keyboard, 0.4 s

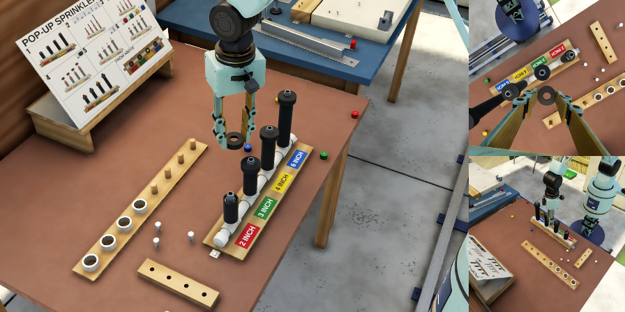R 2 895 1012, -1 100 1, -92 0 -38, 49. Camera 1109, 0 69 72, 100 0 0

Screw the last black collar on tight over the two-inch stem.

> a5 f4 s94 q22 x6
